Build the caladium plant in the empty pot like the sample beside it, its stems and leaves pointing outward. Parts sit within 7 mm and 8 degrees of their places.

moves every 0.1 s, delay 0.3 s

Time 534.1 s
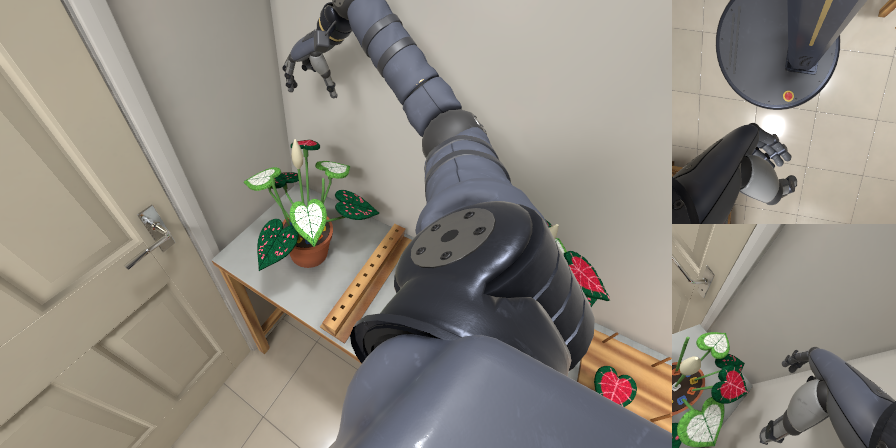C549 R487589427509598518408501539090t515494625i524600625m506599625r490540566l478539559e547575354 L489762142522559423509420441021t515471624i521436625m504435625r488435622l472433609e470635170 E444549

B488500500
B479500500
B471500500
B463500500
B455500500
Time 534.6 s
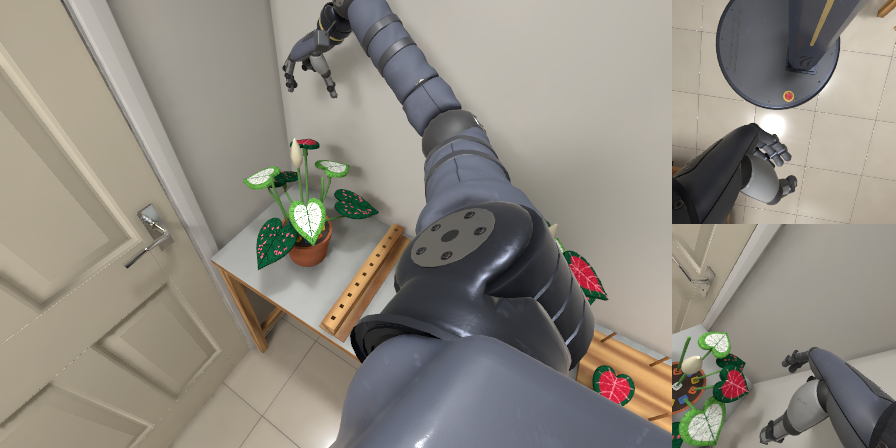C549 R488589427509598518408501539090t515494625i524600625m506599625r490540566l478539559e549574353 L490762142522559422509420441021t515471624i521436625m504435625r488435622l472433609e472635169 E444549

B449500500
B444500500
B439500500
B435500500
B432500500
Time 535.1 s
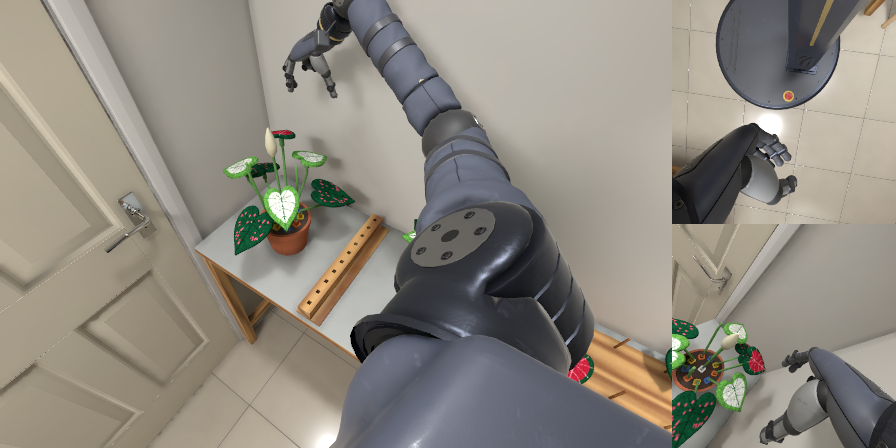C549 R488589427509598518408501539090t515494625i524600625m506599625r490540566l478539559e548575353 L490762142522559423509420441021t515471624i521436625m504435625r488435622l472433609e470635170 E444549

B430500500
B430500500
B431500500
B432500500
R499500500 B435500501
